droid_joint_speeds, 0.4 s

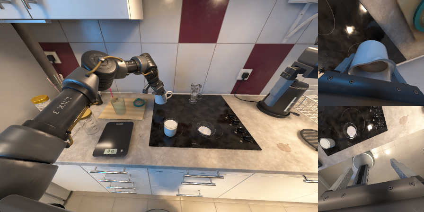R joints 162 31 -131 110 -78 55 153, 410 -288 350, 0 0 -100, 0 -100 0, 110. L joints 106 7 -125 50 -47 33 99, 749 118 92, 25 -29 -92, 75 66 0, 86. Torso joints 711. Base. Head 11 39. Camera 135 16 513, 76 15 -63, 19 -98 0

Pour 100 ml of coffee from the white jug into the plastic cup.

[0.00, 0.01, 0.00, 0.01, 0.00, -0.01, 0.01, 0.00, 0.17, 0.68, 0.21, 0.75, -0.06, -0.40, 0.19, 0.33, 0.002, 0.000, 0.000, 0.000, 0.00, 0.00]
